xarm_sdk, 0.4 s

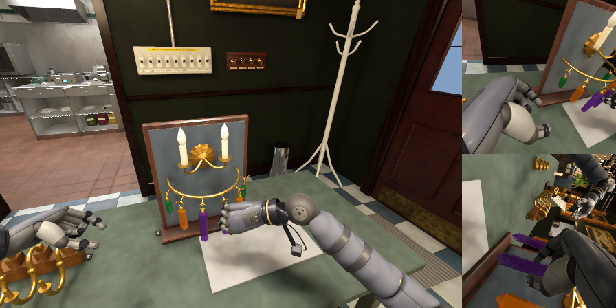R 571 -30 167, 78 42 -48, -47 88 1, 12, tips 16 27 125, 16 63 126, 6 45 62, -9 43 56, -22 42 51. L 470 262 242, 13 -75 -64, -98 -17 0, 20, tips 15 -22 125, 15 -72 125, 6 -44 74, -10 -40 66, -21 -39 60. Base. Camera 142 -8 592, 89 -8 -45, -9 -100 0
right.set_servo_cartesian([571.4, -29.6, 166.7, 179.3, 61.6, -152.7])
right.set_gripper_position(108)
right.move_thumb(16.4, 26.7, 124.5)
right.move_index(16.4, 62.7, 125.9)
right.move_middle(6.4, 45.2, 62.4)
right.move_ring(-9.4, 43.0, 56.0)
right.move_little(-21.9, 41.6, 51.0)
left.set_servo_cartesian([469.9, 262.0, 241.6, -180.0, -50.0, -80.0])
left.set_gripper_position(181)
left.move_thumb(14.8, -22.2, 124.6)
left.move_index(15.3, -71.7, 125.5)
left.move_middle(6.1, -43.6, 73.9)
left.move_ring(-9.6, -40.1, 66.2)
left.move_little(-20.9, -38.7, 59.7)
base.move(0.0, 0.0, 0.0)

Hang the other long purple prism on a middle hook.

right.set_servo_cartesian([567.7, -31.7, 166.8, 179.3, 61.6, -152.7])
right.set_gripper_position(183)
right.move_thumb(15.9, 21.7, 124.5)
right.move_index(15.4, 72.1, 125.8)
right.move_middle(6.4, 43.5, 70.4)
right.move_ring(-9.9, 41.5, 61.8)
right.move_little(-21.4, 39.8, 55.8)
left.set_servo_cartesian([469.8, 262.0, 241.6, -180.0, -50.0, -80.0])
left.set_gripper_position(179)
left.move_thumb(15.0, -22.2, 124.6)
left.move_index(15.2, -71.2, 125.5)
left.move_middle(6.0, -43.7, 74.1)
left.move_ring(-9.7, -40.2, 66.2)
left.move_little(-20.6, -38.6, 59.8)
